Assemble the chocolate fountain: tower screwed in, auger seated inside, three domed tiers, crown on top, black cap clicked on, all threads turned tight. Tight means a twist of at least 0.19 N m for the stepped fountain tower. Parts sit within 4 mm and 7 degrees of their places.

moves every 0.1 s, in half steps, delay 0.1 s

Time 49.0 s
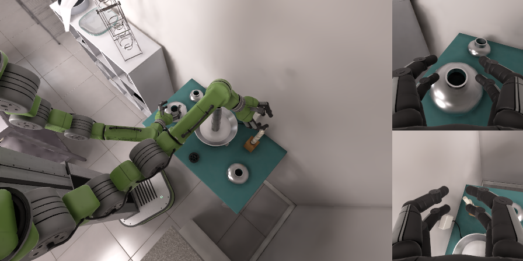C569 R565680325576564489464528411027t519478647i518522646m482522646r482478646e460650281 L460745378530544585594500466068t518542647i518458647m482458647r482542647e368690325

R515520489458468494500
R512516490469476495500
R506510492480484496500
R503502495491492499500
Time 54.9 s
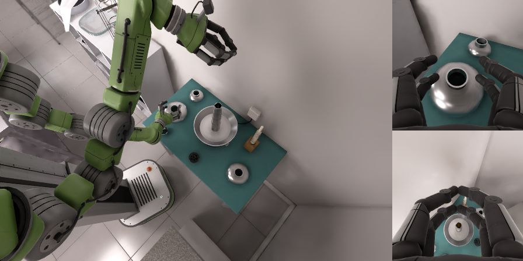C569 R521608345581557489487499401000t519495646i518508646m482505645r482491645e441617296 L460745378530544584594500466068t518542647i518458647m482458647r482542647e369690325

hold
R498498494
L499498498
hold
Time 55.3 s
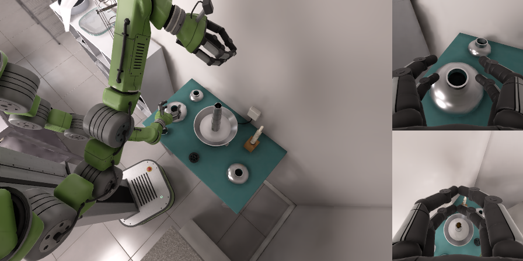C569 R521608345581557489487499401000t519495646i518508646m482505645r482491645e441617296 L460745378530544584594500466068t518542647i518458647m482458647r482542647e369690325

Ri500497499
hold
R505512494t500500499i500498499m500499500r500501500
R519538488t500493500i500505500m500507501r500495501
R536564481t500485500i500513500m500514501r500489501
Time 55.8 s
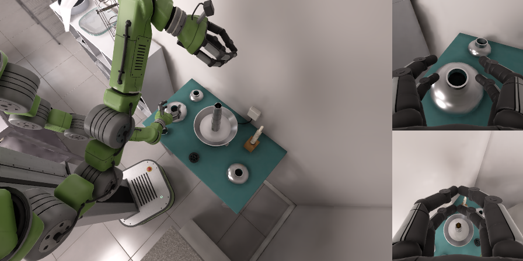C569 R522610344581557489487500401000t519494646i518508646m482505645r482491645e441618296 L460745378530544584594500466068t518542647i518458647m482458647r482542647e369690325

R547582475t500484501i500515501m500516501r500488501
R552590473
R552592473
R551592474502500499500t500499500i500502500
